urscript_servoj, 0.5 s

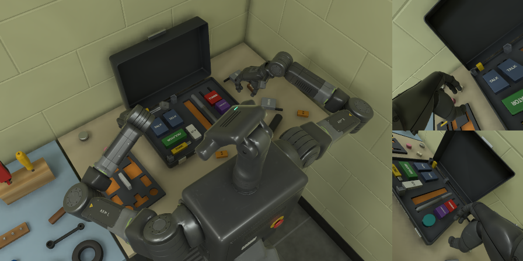R joints -3 72 9 113 76 -65 -2, 404 -404 153, 0 0 -100, 93 36 0, 41, tips 15 19 125, 24 75 126, 6 75 125, -10 40 66, -22 39 59. L joints 63 24 -65 105 33 -94 65, 502 55 153, 0 0 -100, -100 0 0, 34, tips 15 -22 124, 24 -71 125, 6 -71 125, -10 -40 66, -21 -39 59. Torso joints 353. Base. Camera -258 329 1268, 46 -33 -82, -59 -81 0
servoj([-0.0551, 1.2483, 0.1611, 1.9750, 1.3266, -1.1371, -0.0353]) # right
rq_move(147) # right
set_thumb([0.015, 0.019, 0.125]) # right
set_index([0.024, 0.075, 0.126]) # right
set_middle([0.006, 0.075, 0.125]) # right
set_ring([-0.010, 0.040, 0.066]) # right
set_little([-0.022, 0.039, 0.059]) # right
servoj([1.1020, 0.4241, -1.1292, 1.8336, 0.5807, -1.6375, 1.1356]) # left
rq_move(164) # left
set_thumb([0.015, -0.022, 0.124]) # left
set_index([0.024, -0.071, 0.125]) # left
set_middle([0.006, -0.071, 0.125]) # left
set_ring([-0.010, -0.040, 0.066]) # left
set_little([-0.021, -0.039, 0.059]) # left
set_torso([0.353])
set_base([0.000, 0.000, 0.0000])

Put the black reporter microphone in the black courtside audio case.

servoj([-0.2078, 1.2059, 0.3214, 2.0248, 1.3146, -1.1606, -0.0535]) # right
rq_move(112) # right
set_thumb([0.015, 0.012, 0.125]) # right
set_index([0.024, 0.082, 0.126]) # right
set_middle([0.006, 0.082, 0.125]) # right
set_little([-0.021, 0.040, 0.059]) # right
rq_move(163) # left
set_thumb([0.015, -0.021, 0.124]) # left
set_index([0.023, -0.071, 0.125]) # left
set_ring([-0.010, -0.041, 0.066]) # left
set_little([-0.021, -0.039, 0.060]) # left
set_base([0.000, 0.000, -0.0001])
